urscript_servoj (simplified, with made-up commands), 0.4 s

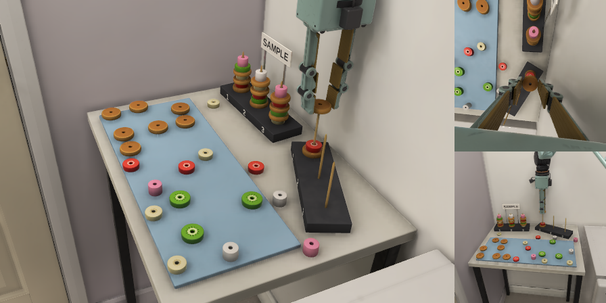R joints 67 57 65 0 58 -65, 412 -915 165, 0 0 -100, -4 -100 0, 46. Torso joints 222. Camera -300 -356 659, 73 -36 -58, -42 -91 2
servoj([1.1755, 0.9958, 1.1378, 0.0019, 1.0076, -1.1396])
rq_move(188)
set_torso([0.222])

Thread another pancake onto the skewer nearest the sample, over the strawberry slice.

servoj([1.1755, 1.0068, 1.1430, 0.0020, 0.9914, -1.1396])
rq_move(176)
